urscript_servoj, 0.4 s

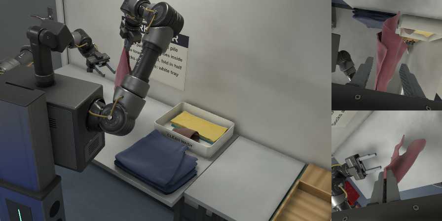R joints 141 14 -120 90 -48 40 34, 561 -57 1141, 21 30 -93, -53 -76 -37, 3. L joints 93 13 -109 41 -53 90 26, 609 67 966, -46 -85 -26, 88 -48 0, 51. Torso joints 624. Base. Camera -896 -768 1847, 80 28 -54, 36 -93 5
servoj([2.4634, 0.2397, -2.0910, 1.5708, -0.8448, 0.7024, 0.5875]) # right
rq_move(249) # right
servoj([1.6188, 0.2289, -1.8967, 0.7101, -0.9305, 1.5790, 0.4617]) # left
rq_move(136) # left
set_torso([0.624])
set_base([0.000, 0.000, 0.0000])

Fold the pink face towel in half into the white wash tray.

servoj([2.4638, 0.2400, -2.0914, 1.5711, -0.8442, 0.7028, 0.5852]) # right
rq_move(254) # right
set_base([0.000, 0.000, 0.0001])
